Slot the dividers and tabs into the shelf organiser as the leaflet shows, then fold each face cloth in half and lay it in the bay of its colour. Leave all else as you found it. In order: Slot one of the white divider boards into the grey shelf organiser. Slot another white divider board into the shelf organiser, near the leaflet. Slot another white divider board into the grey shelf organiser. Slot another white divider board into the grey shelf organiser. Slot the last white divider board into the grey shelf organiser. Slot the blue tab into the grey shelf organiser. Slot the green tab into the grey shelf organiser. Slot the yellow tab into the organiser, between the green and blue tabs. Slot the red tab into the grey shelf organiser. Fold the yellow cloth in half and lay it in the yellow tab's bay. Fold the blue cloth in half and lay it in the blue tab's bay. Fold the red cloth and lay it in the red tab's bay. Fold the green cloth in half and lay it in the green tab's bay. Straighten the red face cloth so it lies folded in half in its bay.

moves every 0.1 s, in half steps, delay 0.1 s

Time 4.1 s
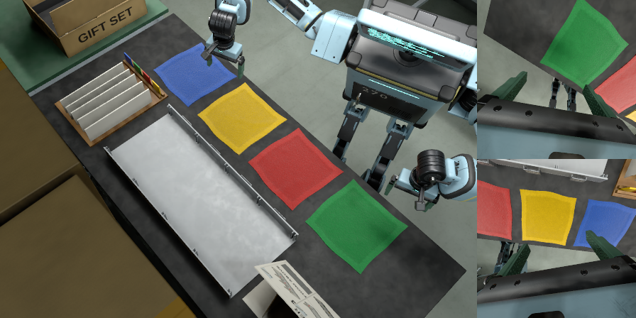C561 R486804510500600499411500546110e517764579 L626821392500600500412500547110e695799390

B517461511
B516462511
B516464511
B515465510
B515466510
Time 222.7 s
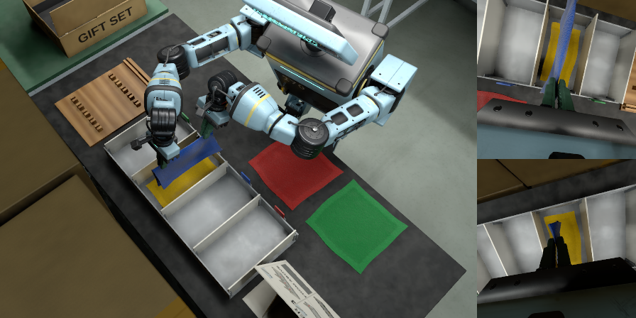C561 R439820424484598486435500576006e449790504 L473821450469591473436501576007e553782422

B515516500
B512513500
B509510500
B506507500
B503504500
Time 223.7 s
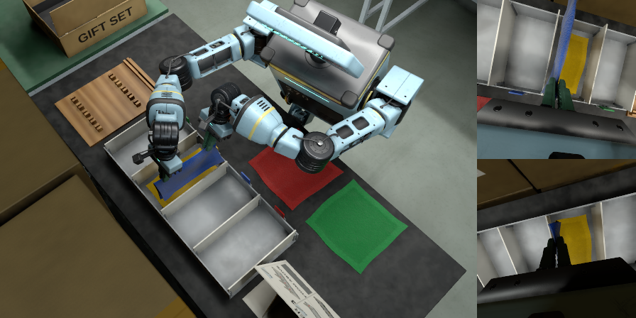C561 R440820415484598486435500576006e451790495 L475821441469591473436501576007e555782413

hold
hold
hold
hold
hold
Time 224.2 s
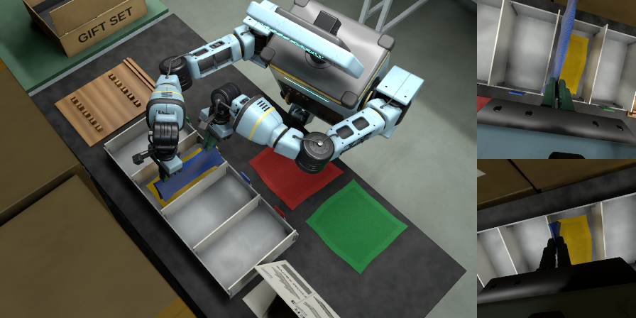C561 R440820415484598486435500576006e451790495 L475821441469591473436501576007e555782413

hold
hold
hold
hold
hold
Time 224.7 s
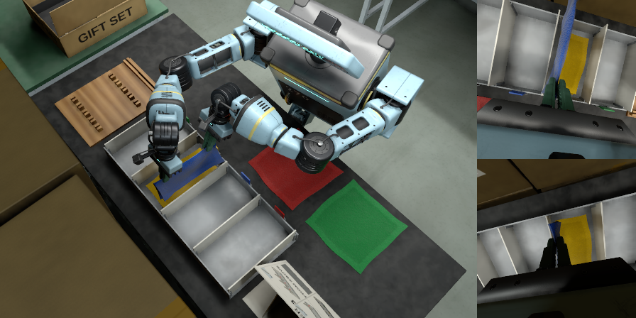C561 R440820415484598486435500576006e451790495 L475821441469591473436501576007e555782413

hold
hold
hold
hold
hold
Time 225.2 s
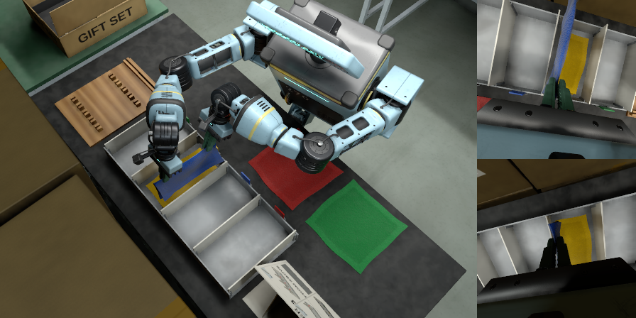C561 R440820415484598486435500576006e451790495 L475821441469591473436501576007e555782413

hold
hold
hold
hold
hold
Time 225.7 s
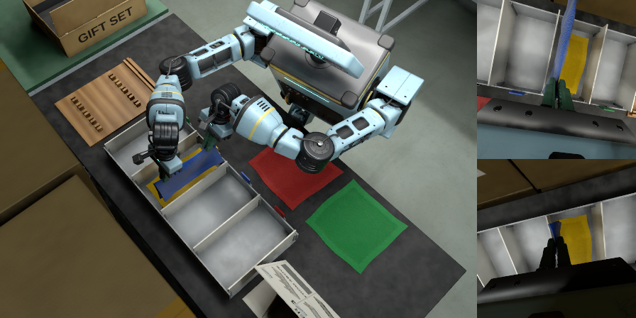C561 R440820415484598486435500576006e451790495 L475821441469591473436501576007e555782413

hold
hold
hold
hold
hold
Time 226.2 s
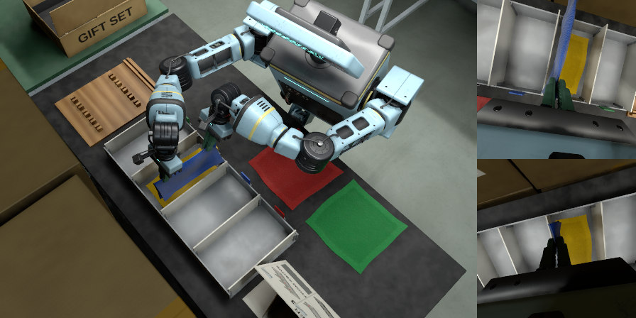C561 R440820415484598486435500576006e451790495 L475821441469591473436501576007e555782413

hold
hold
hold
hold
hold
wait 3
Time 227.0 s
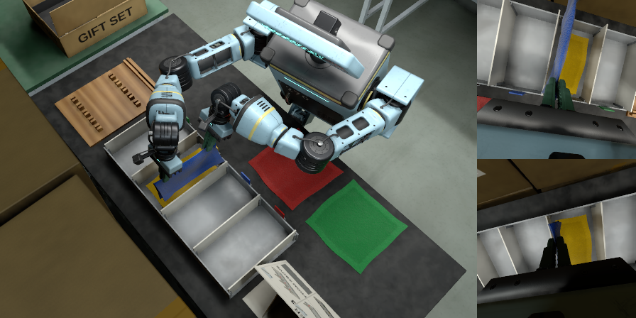C561 R440820415484598486435500576006e451790495 L475821441469591473436501576007e555782413

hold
R498500503 L498500503
R494502508 L494502508
R490502513 L492504514
R489504514 L490504515
R488510516 L490506515
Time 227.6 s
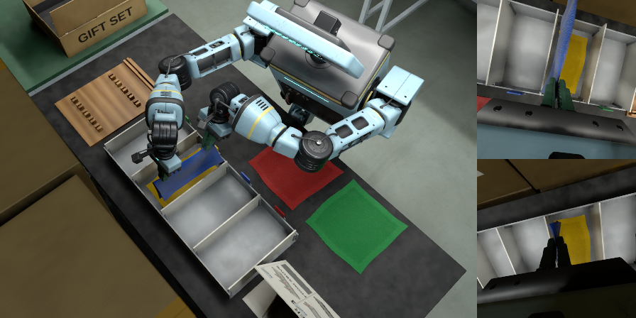C561 R439820417484598486435500576006e449791497 L474822443469591473436501576007e553782415

R487516513 L490512513502500501500
R491522508 L493520509
R495526506 L495524506
R498530503 L498528503e496526502
R500530500 L499530502
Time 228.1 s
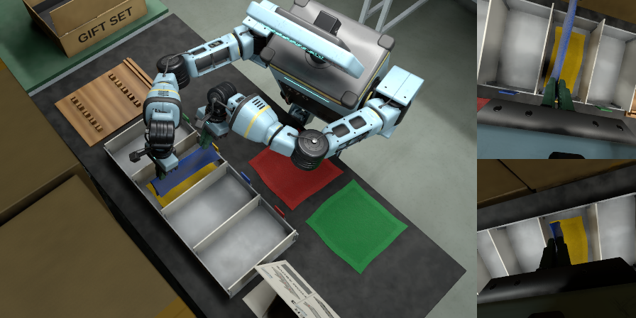C561 R437826420484598486435500576006e448795500 L472826445469591474436500576007e552786417

R501530498 L500532500
R502530497 L502530497
R506526492 L507526495
R511520489 L510522490
R515518484 L514518483
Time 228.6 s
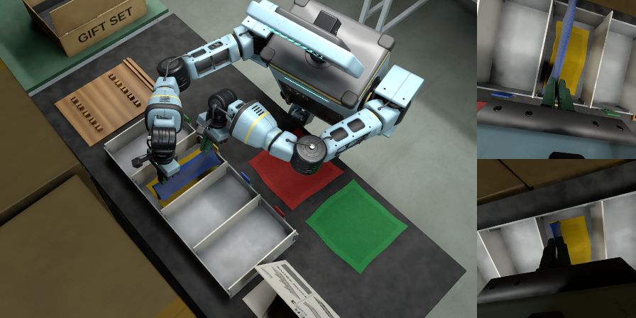C561 R437834418484598486435500576006e448798500 L472834444469591474436500576007e553791415

R518516481 L516514480
R519512479 L517512478
R520510478 L519512479
R519508476 L520508478
R520504478 L520506478
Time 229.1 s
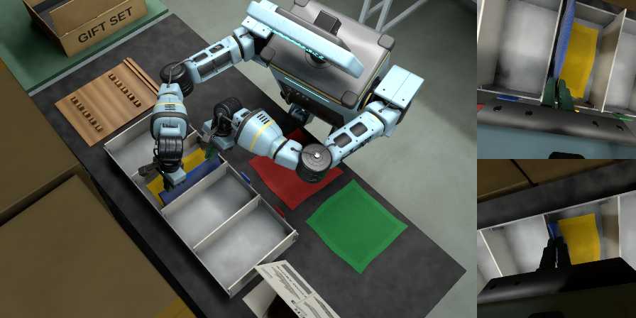C561 R442837413484598487435500576006e451800494 L477838439469591474436500577007e557793408

R521502476 L520504478e517496478
R521502476 L519502476
R520504478e513494480 L519502476
R520506478 L520504478
R519510479 L519510476
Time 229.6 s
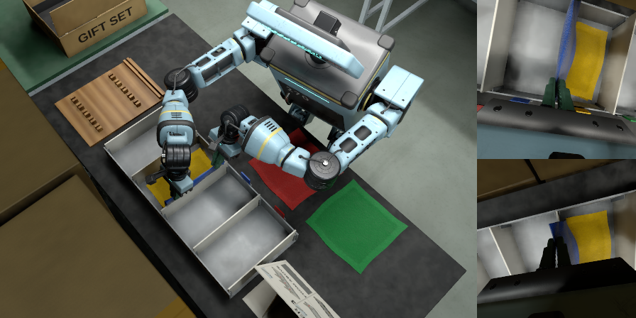C561 R448838406484598486435500576006e455799488 L482839433469591474436500576007e563793402

R518516481 L516516480e518520484
R514520483 L515518481e517524485
R516522482 L515520481
R516522482 L516520482
R516520482 L515520484
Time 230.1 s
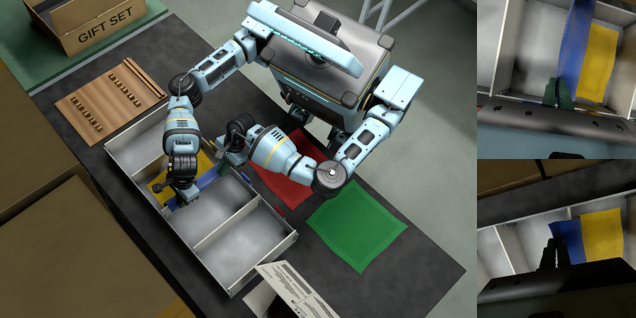C561 R452843401484598487435500576006e459801484 L487844427469591474436500576007e568798398

R512522484 L512522484
R511524486 L512524484
R511526489 L511526486
R511528489 L510526487
R511526489 L510526487
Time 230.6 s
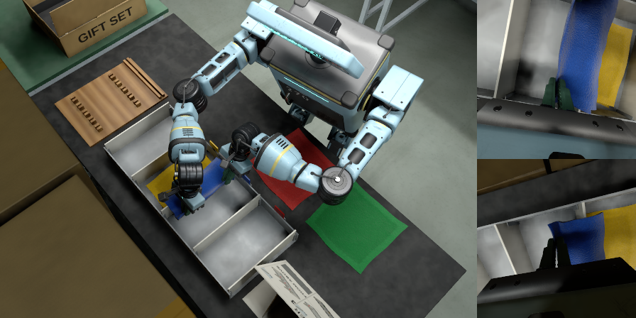C561 R455850397484598487435500576006e463804480 L490850423469591474436500577007e572802395

R510526487 L513526487
R511526486 L513526487500500500495
R513526487 L511526486
R513524487 L511524486
R514524486 L511522486
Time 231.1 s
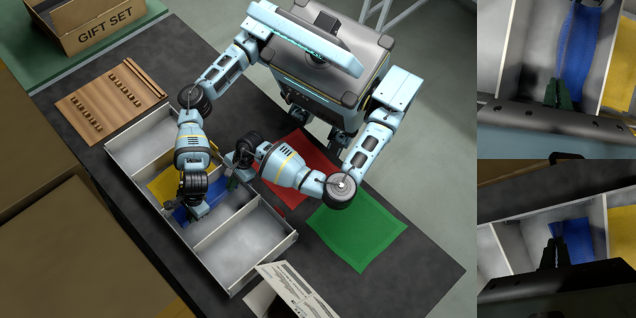C561 R458857394484598486435500576006e467808477 L493857420469591474436500576004e576806393

R514524486 L512522484e516504490
R514524486 L514524486
R515522484 L516520482
R516520482 L515518481
R518516481 L516516480
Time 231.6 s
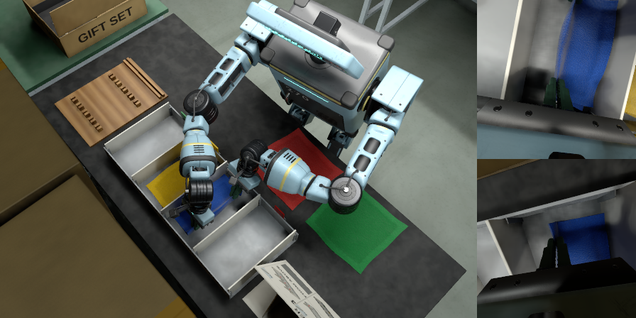C561 R462863389484598486435500576006e472810473 L497863415469591474436500576004e581808390

R518514481 L519512479
R516508482 L516506482
R515506484 L514504483
R511502486 L510502487
R507502491 L507502491
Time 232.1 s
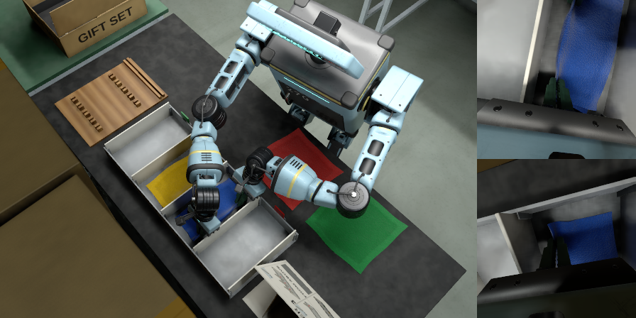C561 R466866385484598486435500576006e479810468 L501865410469591474436500576004e586809387

hold
hold
hold
R500500500
hold
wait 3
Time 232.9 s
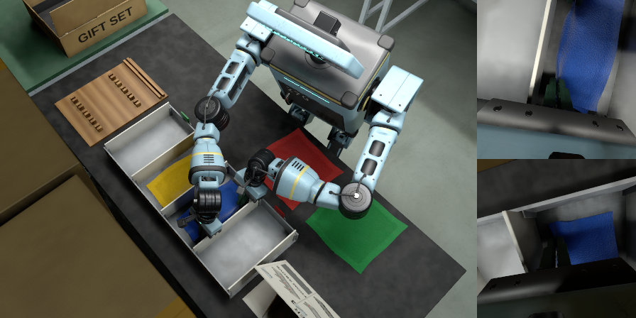C561 R467866384484598486435500576006e480810468 L502865409469591474436500576004e586809387

hold
L500500503
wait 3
R500500500501500498514 L500500500500500500516
hold
hold
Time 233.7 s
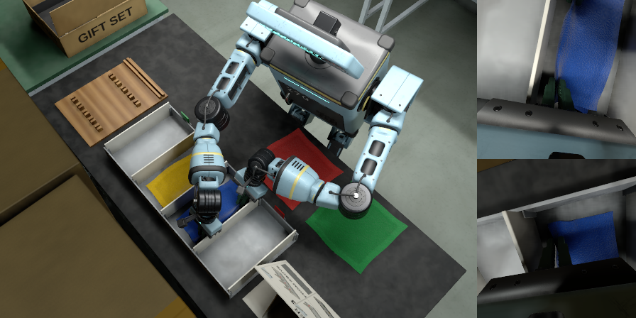C561 R467866384484598487435500576020e480810468 L502865410469591474435500576020e586809387

hold
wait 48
R500496500 L500496500
R500492500 L500492500
R498484499 L500486500
R498480499e497484500 L500482500
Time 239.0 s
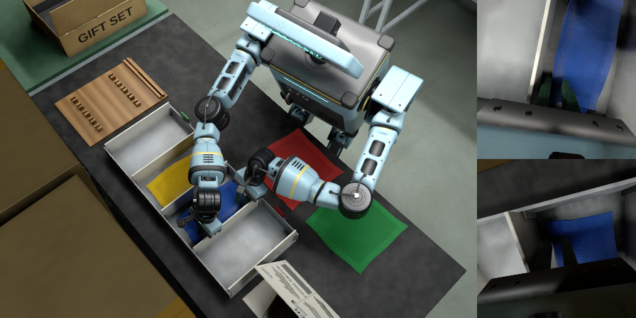C561 R467864384484598487435500576020e480809467 L502864410469591474436500576020e586809387

R500478500e494482501 L500478500
R499478502 L500476500
R498476503 L499476502
R498474503 L498476503
R499476502 L498476503e496480499
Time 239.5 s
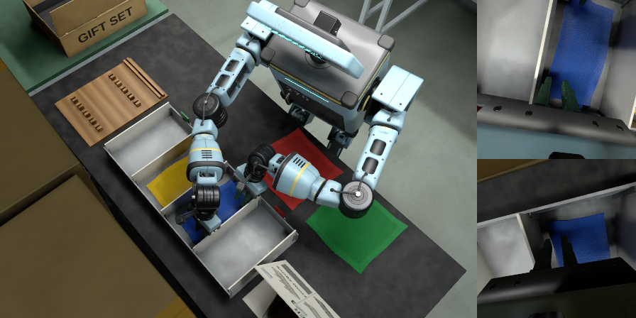C561 R467857384484598487435500576020e478805468 L502857410469591474436500576020e586805387

R499476502 L498476503
R498478503 L498478503
R496482502 L498482503
R497484500 L499484502
R499488502 L499490502
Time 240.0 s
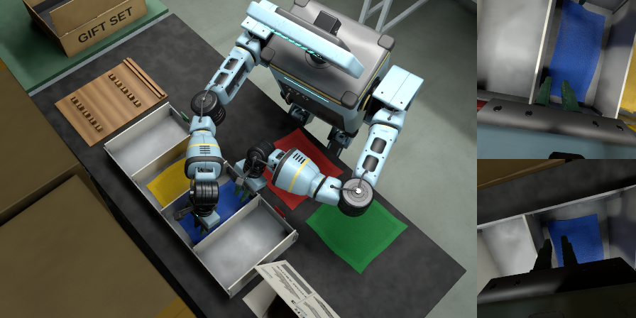C561 R466852384485598487435500576020e477802468 L501852411469591474436500576020e585802387

L500494500
hold
hold
hold
R500490503499500502503 L499492502500500500503
R499478504499500502507 L499480504500500500507
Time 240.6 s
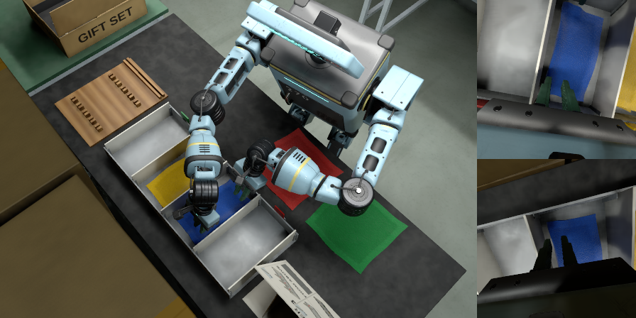C561 R466851385484598487435500576020e476802469 L501851411469591474435500576020e585801387

R499464507 L501466508
R501456511501500498508 L503458512500500500507
R503454525500502500500 L505456522500502500500
R505462542500504500507 L510464539500502500507
R507474559500504500500 L512474555500504500500e483480509
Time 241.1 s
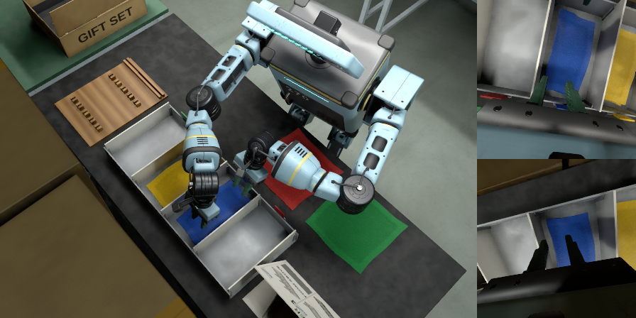C561 R467841389484598486436500577041e469799473 L502841415469591474436500577040e583796387

R508482570500504500507 L516486566500506500507
R510488574500506500500e447506555 L520492569
R512490573501506498505e454506553 L518492568500504500505
R511490564501504498500e464504543 L515492558498506499500
R509492553501504498500 L513494548501504498503
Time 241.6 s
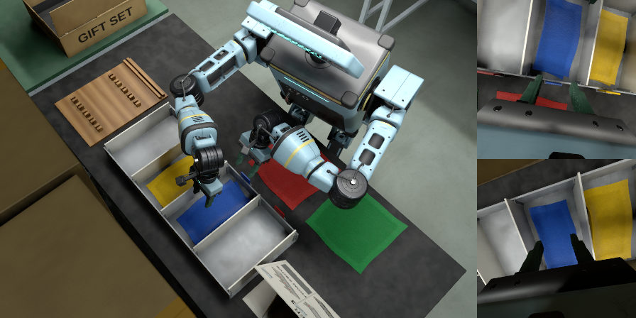C561 R470836408483598487440501580054e456801487 L506837433467591475440500580053e576794391

R505496539 L510496536501502498500
R503496528502502501500 L507496526500502500500
L504498514
R502500504501500498503
hold
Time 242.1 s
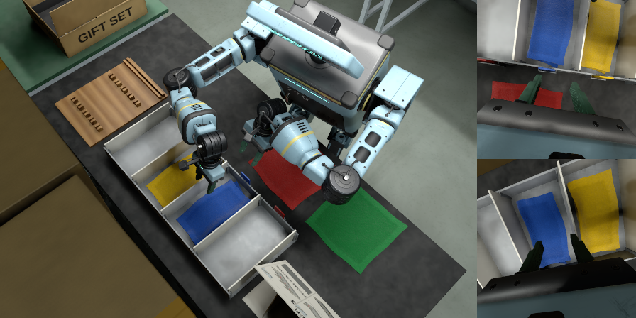C561 R471835416483598488441500581054e453801491 L509836440467591476441500581056e574794393

R500500500500500500500
hold
hold
hold
hold
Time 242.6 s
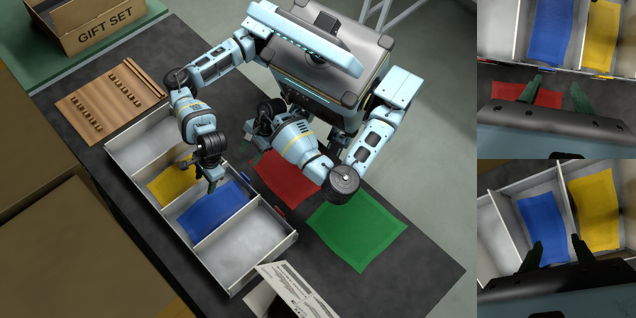C561 R471835416483598488441500581057e453801491 L509836440467591476441500581056e574794393

hold
B497501500
B490506500
B479513500
B469520500
R509496502 B460526501
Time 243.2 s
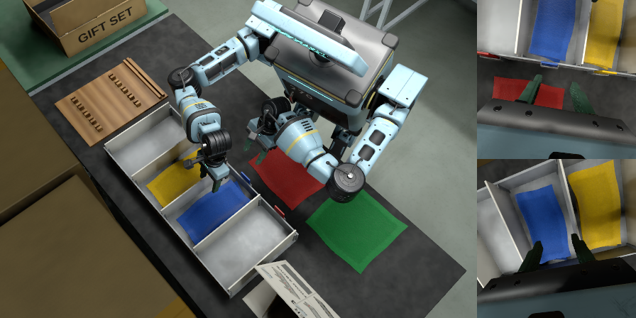C561 R479836419483598488441500581057e462801495 L517837443467591476441500581056e582794396

B453530501
B449532501
B447534501
B447534501
B450532500
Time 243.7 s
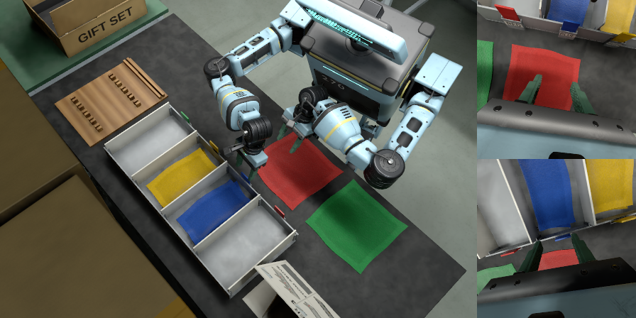C561 R511836430483598488441500580057e493801505 L549836454467591476441500581056e614794407

B455528500
B463523501
B472518501
B482512500
B492505500
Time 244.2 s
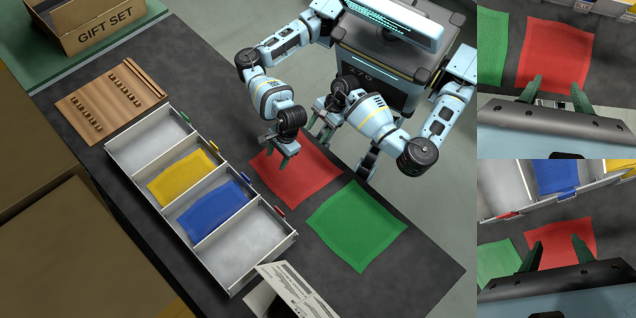C561 R533835438483598487441500580057e514801513 L570836462467591476441500580056e634794415

hold
hold
hold
hold
hold
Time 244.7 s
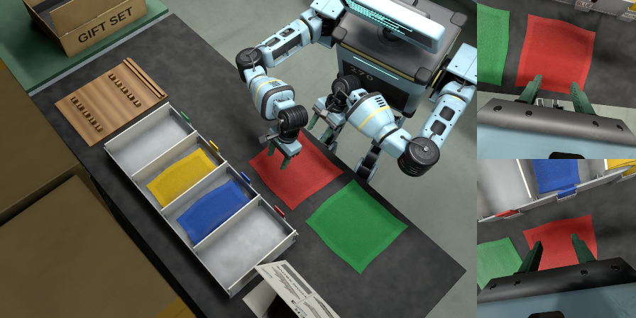C561 R532836438483598488441500580057e514801513 L569836462467591476441500580056e635794415

hold
hold
hold
hold
R500506500 L500506500
R500514500 L500514500
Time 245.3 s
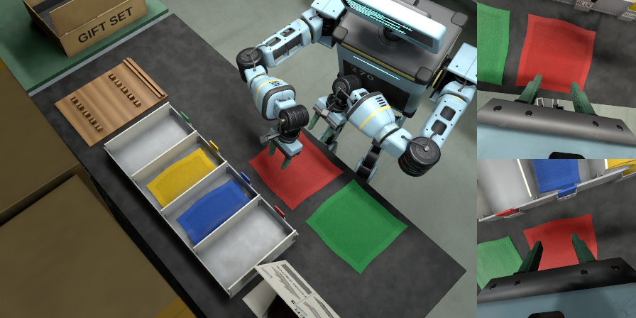C561 R532836438483598488440500580057e514802513 L570836462467591476441500580056e635794415

R500524500 L500524500
R500532500 L500530497
R500540500 L500538497
R502546501 L500546500
R503552500500502500500 L500552500500502500500
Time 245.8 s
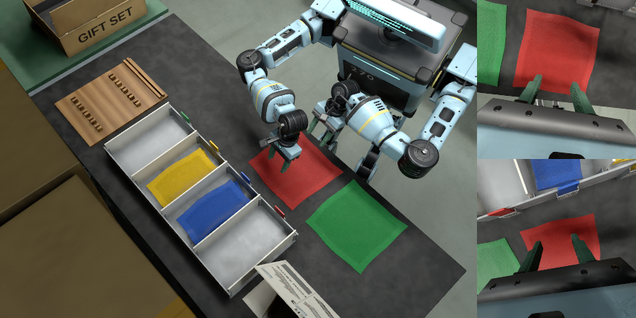C561 R532844438483598488440500580057e514807514 L569845462467591476441500580056e635800415

R500554500 L500554497
R501556498 L500554497
R502556501 L501554498e504524501
R502552501 L500552500e504522501
R500548500 L500548500e503524502
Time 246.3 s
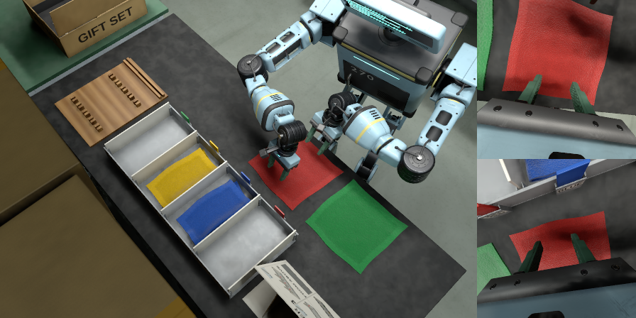C561 R533859438483598488441500581057e515814515 L570859461467591476441500581056e637807415

R500542500 L500540500
R500536500e502510504 L500534500
R500524500 L500524500
R500516500 L500518500
R502510501 L500510500
